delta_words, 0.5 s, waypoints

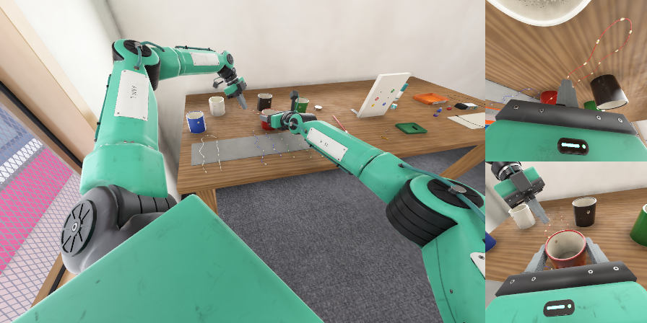R 124 365 664, -39 32 86, 91 0 42, 75. L 9 371 763, 44 89 -10, 49 -15 86, 0. Camera 426, 0 70 71, 100 0 0

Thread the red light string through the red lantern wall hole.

R down 1 tipaway 0 close 11 L right 8 down 1 near 3
